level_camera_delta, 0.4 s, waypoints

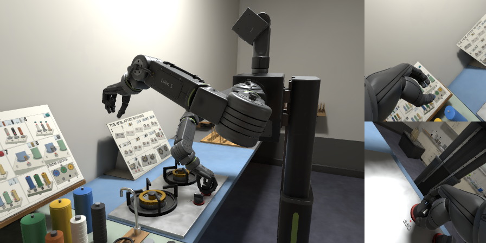R 101 521 1061, 4 100 0, 100 -4 -9, 30, tips 13 17 104, 20 60 105, 5 60 105, -8 36 47, -18 35 43. L -206 149 827, -28 94 20, 76 35 -55, 22, tips 13 -22 104, 20 -56 105, 5 -56 105, -8 -34 55, -18 -33 50. Base. Camera 555, 0 21 98, 100 0 0

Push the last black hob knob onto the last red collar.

R500501501500500500512t500493500i500508500m500508500r500499501l500500501 L500500500500500500499t500500500m500500499r500500500l500500500 B500500500
